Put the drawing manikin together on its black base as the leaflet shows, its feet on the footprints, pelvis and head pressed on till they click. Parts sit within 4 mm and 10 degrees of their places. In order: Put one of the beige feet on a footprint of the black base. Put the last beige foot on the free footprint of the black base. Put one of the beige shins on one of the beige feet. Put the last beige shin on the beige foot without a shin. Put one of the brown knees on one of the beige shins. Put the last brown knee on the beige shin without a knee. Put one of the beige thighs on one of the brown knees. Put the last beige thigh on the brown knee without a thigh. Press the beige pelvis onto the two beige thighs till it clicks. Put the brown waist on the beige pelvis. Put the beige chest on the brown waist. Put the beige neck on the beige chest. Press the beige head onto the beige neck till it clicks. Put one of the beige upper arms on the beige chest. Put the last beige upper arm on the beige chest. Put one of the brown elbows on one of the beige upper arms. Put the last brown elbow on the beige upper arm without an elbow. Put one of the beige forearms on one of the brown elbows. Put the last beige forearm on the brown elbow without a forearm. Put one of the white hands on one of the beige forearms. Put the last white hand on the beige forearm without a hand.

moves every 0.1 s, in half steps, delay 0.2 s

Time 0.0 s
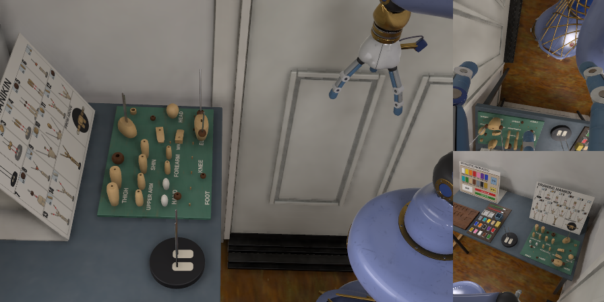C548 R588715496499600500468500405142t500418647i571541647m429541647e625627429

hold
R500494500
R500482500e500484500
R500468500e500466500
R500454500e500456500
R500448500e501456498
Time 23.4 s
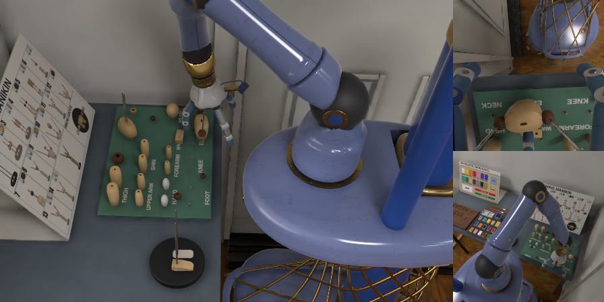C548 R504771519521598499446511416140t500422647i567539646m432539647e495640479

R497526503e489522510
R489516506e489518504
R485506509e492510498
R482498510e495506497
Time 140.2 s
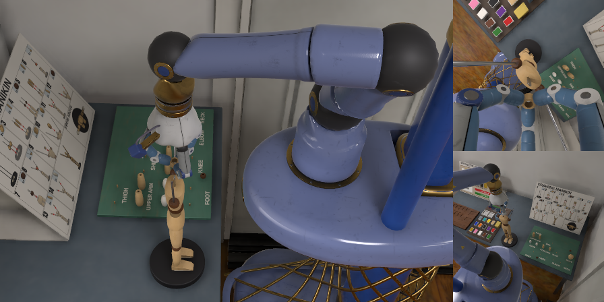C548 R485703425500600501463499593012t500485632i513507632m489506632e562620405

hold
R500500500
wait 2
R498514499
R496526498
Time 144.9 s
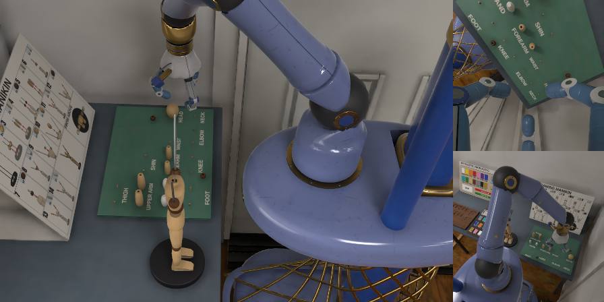C548 R482746516501600499451502587050t500467634i529516634m471516634e501628460

R479580579501496503500
R481578570501496503500
R483574561
R488562545504498502500
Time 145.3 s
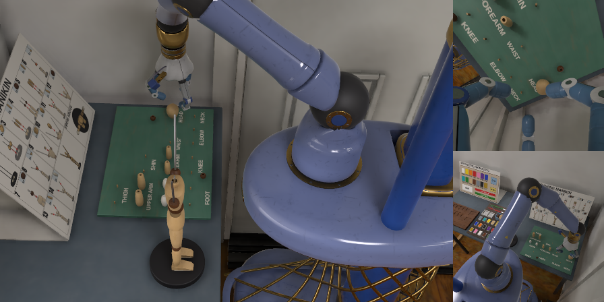C548 R477762532501600499448502585050t500467634i529516634m471516634e492644475

R492548527
R497528512501500503500
R498512504
hold
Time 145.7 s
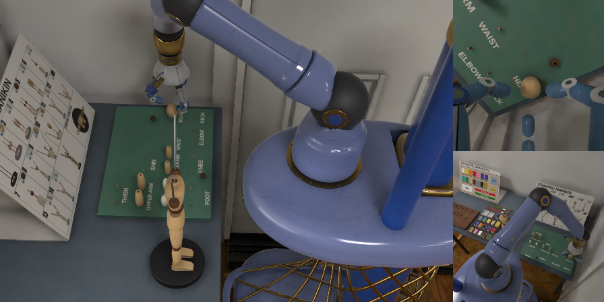C548 R475773539501600500447501585050t500467634i529516634m471516634e489652482

R500500500
hold
hold
R498518499t500506498i496498498m504498498
R497536501
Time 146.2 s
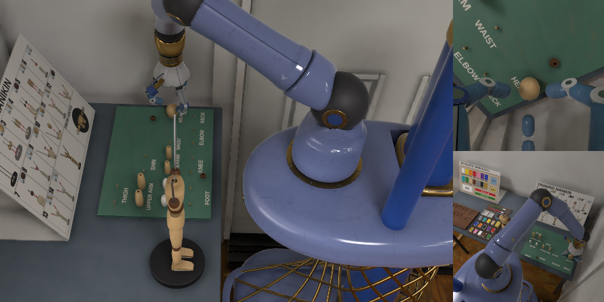C548 R475773539500600500448500585050t500467634i529516634m471516634e489652483

R497540501i496498499
R500532500t500501500i495498500m504498500
R500518500i496498500m504497500
Rt500502500i496497500m504497500
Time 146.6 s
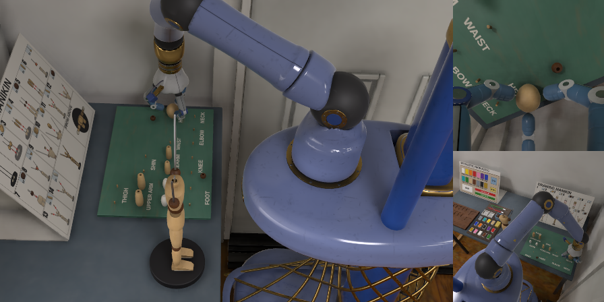C548 R475780539500600500448501585040t500472632i524514633m475514633e488657485

Rt500506500i496497500m505497500
Rt500505500i496497500m505498500
Rt500504500i495498500m505498500
Rt500500499i497499498m503498498
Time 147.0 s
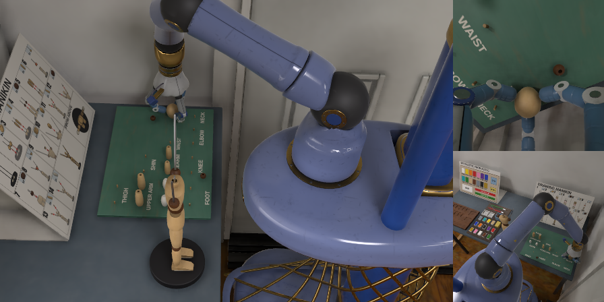C548 R475781539500600500448500585031t500476633i520511633m480511633e488658486

Rt500503497i493496495m507496495
Rt500506496i490494493m511494492
Rt500507496i490494493
Ri490495494
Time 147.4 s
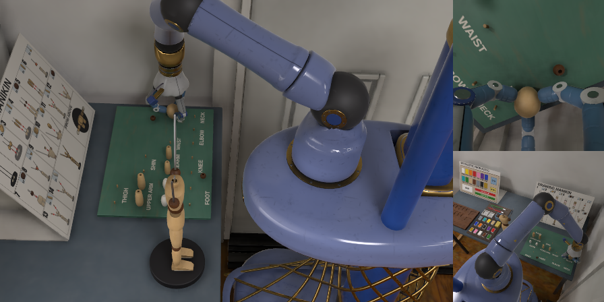C548 R475781539500600500448500585029t500476632i519511632m481510632e488658486

R500496500
R500480500e499490488
R502460496
R505438485
